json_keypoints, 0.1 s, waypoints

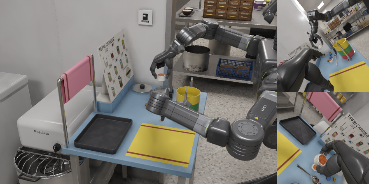R 515 10 1059, 0 0 -100, 99 17 1, 37, tips 15 20 124, 24 72 125, 6 72 125, -10 42 56, -22 42 51. L 449 249 1029, 9 -49 -86, -15 85 -50, 96, tips 15 12 123, 21 -106 124, 4 -106 125, -13 -107 122, -28 -104 102. Base. Camera 234 1314 1642, 26 -85 -45, -96 -29 0
{"right": {"points": [514.1, 9.7, 1179.0, 486.8, 5.3, 1058.8, 542.6, 14.7, 1059.2], "thumb": [15.1, 19.9, 124.1], "index": [24.1, 71.6, 125.3], "middle": [6.1, 71.7, 125.4], "ring": [-10.4, 42.0, 56.0], "little": [-22.1, 42.1, 50.9]}, "left": {"points": [438.2, 308.5, 1133.1, 440.3, 298.5, 1000.2, 457.7, 199.7, 1058.5], "thumb": [15.0, 12.0, 123.1], "index": [21.1, -105.7, 124.2], "middle": [4.0, -106.2, 125.3], "ring": [-12.6, -106.9, 121.5], "little": [-28.2, -104.4, 102.2]}, "base": [0.0, 0.0, 0.000]}

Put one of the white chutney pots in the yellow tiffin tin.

{"right": {"points": [433.1, -2.4, 1178.6, 412.3, -6.2, 1058.5, 454.2, 1.1, 1058.6], "thumb": [15.9, 30.5, 122.3], "index": [23.2, 65.8, 124.0], "middle": [6.0, 65.4, 123.1], "ring": [-10.1, 41.9, 56.2], "little": [-21.7, 42.1, 50.8]}, "left": {"points": [438.3, 308.7, 1132.4, 440.3, 298.8, 999.5, 457.8, 200.0, 1057.7]}, "base": [-0.1, -0.6, 0.000]}
